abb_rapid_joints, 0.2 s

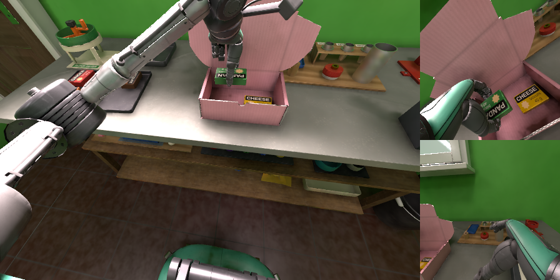R joints 70 113 -52 119 130 -26 18, 502 -364 216, 37 62 -69, 93 -25 27, 96, tips 15 -12 123, 23 106 124, 6 106 125, -10 40 66, -21 39 60. L joints 83 23 -56 100 41 -100 56, 583 37 109, -1 0 -100, -100 1 1, 46, tips 15 -15 124, 24 -76 125, 7 -76 126, -10 -43 55, -22 -42 50. Torso joints 169. Base. Head 10 41. Camera 177 15 361, 58 13 -80, 17 -98 -4
T_ROB_R: MoveAbsJ [69.9,113.2,-52.0,119.0,129.8,-25.8,18.4], vmax, fine, tool0;
T_ROB_R: g_MoveTo 96.0;
T_ROB_R: Set_thumb [15.1,-12.3,123.0];
T_ROB_R: Set_index [23.2,105.6,124.3];
T_ROB_R: Set_middle [6.1,106.3,125.3];
T_ROB_R: Set_ring [-10.1,40.1,66.4];
T_ROB_R: Set_little [-21.4,39.3,59.9];
T_ROB_L: MoveAbsJ [83.0,23.1,-56.1,99.8,40.7,-99.5,55.9], vmax, fine, tool0;
T_ROB_L: g_MoveTo 46.4;
T_ROB_L: Set_thumb [15.1,-14.6,124.1];
T_ROB_L: Set_index [24.1,-76.4,125.3];
T_ROB_L: Set_middle [6.6,-75.6,125.7];
T_ROB_L: Set_ring [-10.4,-43.4,55.4];
T_ROB_L: Set_little [-22.2,-42.0,50.4];
Set_torso [169.0];
Set_base [0.0,0.0,0.0];
Set_head [10.0,40.9];

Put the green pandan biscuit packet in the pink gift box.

T_ROB_R: MoveAbsJ [69.8,113.1,-51.9,119.0,129.7,-25.8,18.4], vmax, fine, tool0;
T_ROB_R: Set_thumb [14.9,-12.0,123.1];
T_ROB_R: Set_index [22.6,105.6,124.3];
T_ROB_R: Set_middle [5.4,106.3,125.3];
T_ROB_R: Set_ring [-10.2,40.2,66.3];
T_ROB_R: Set_little [-21.2,39.3,59.9];
T_ROB_L: MoveAbsJ [81.2,23.7,-56.8,100.3,39.5,-98.0,56.2], vmax, fine, tool0;
T_ROB_L: g_MoveTo 31.4;
T_ROB_L: Set_thumb [15.5,-26.9,123.0];
T_ROB_L: Set_index [23.0,-70.9,125.0];
T_ROB_L: Set_middle [6.4,-69.3,124.2];
T_ROB_L: Set_ring [-10.2,-42.8,55.6];
T_ROB_L: Set_little [-21.8,-42.0,50.3];
Set_base [0.0,0.1,0.0];
